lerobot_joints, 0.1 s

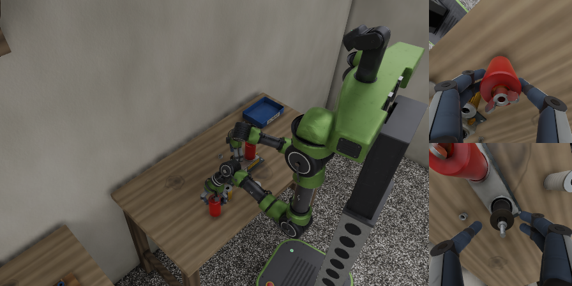R joints -30 11 99 -36 -91 -120, 524 -38 965, 0 0 -100, -80 59 0, 64, tips 0 -41 145, 12 41 147, -12 41 147. L joints -8 -7 110 -30 -76 -132, 465 219 909, 0 0 -100, 77 64 0, 50, tips 0 34 145, 12 -32 146, -12 -33 146. Torso joints 728. Base. Camera -148 1029 2304, 42 -57 -70, -81 -58 -2
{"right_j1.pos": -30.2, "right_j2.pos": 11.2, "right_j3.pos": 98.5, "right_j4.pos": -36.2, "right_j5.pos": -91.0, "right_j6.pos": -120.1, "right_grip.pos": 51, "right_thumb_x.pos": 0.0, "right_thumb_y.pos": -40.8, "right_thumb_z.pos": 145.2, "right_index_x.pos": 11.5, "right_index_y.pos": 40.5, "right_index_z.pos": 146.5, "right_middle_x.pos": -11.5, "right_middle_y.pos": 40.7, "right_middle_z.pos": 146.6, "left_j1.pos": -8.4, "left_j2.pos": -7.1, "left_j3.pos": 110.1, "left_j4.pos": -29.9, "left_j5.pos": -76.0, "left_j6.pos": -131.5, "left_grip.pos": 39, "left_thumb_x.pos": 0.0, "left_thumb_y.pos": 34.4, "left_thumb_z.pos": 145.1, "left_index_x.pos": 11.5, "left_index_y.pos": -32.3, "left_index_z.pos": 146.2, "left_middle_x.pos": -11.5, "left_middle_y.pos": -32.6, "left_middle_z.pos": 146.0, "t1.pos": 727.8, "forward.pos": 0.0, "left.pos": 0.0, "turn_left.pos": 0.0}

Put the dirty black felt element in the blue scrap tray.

{"right_j1.pos": -30.3, "right_j2.pos": 10.4, "right_j3.pos": 95.2, "right_j4.pos": -36.3, "right_j5.pos": -87.7, "right_j6.pos": -117.6, "right_grip.pos": 35, "right_thumb_x.pos": 0.0, "right_thumb_y.pos": -28.8, "right_thumb_z.pos": 145.2, "right_index_x.pos": 11.5, "right_index_y.pos": 28.4, "right_index_z.pos": 146.5, "right_middle_x.pos": -11.5, "right_middle_y.pos": 28.5, "right_middle_z.pos": 146.6, "left_j1.pos": -8.4, "left_j2.pos": -7.1, "left_j3.pos": 110.2, "left_j4.pos": -29.9, "left_j5.pos": -76.1, "left_j6.pos": -131.5, "left_grip.pos": 28, "left_thumb_x.pos": 0.0, "left_thumb_y.pos": 13.7, "left_thumb_z.pos": 140.6, "left_index_x.pos": 11.5, "left_index_y.pos": -15.2, "left_index_z.pos": 142.2, "left_middle_x.pos": -11.5, "left_middle_y.pos": -14.2, "left_middle_z.pos": 141.3, "t1.pos": 727.8, "forward.pos": -0.1, "left.pos": 0.0, "turn_left.pos": 0.0}
